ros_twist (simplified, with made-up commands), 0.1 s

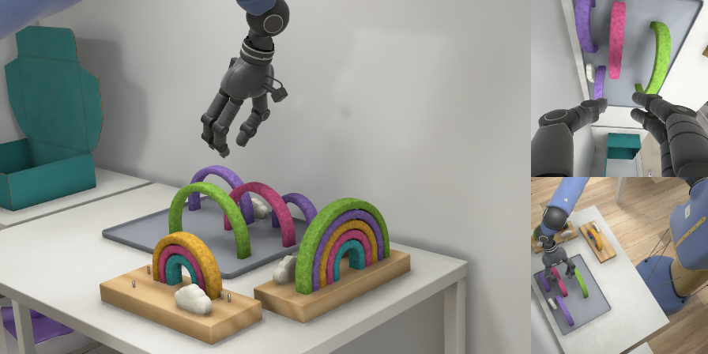R 809 205 995, -19 37 -91, -90 -43 1, 39, tips 0 -31 176, 15 30 178, -15 30 178. Camera 280 -1357 1389, 34 90 -27, 93 -37 -6

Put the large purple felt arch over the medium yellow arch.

twist: {linear: {x: 0.099, y: 0.199, z: -0.061}, angular: {x: 0.11, y: 0.03, z: -0.01}}
gripper: {position: 0.039}
thumb: {thumb_x: 0.000, thumb_y: 0.000, thumb_z: 0.000}
index: {index_x: 0.000, index_y: 0.000, index_z: 0.000}
middle: {middle_x: 0.000, middle_y: 0.000, middle_z: 0.000}
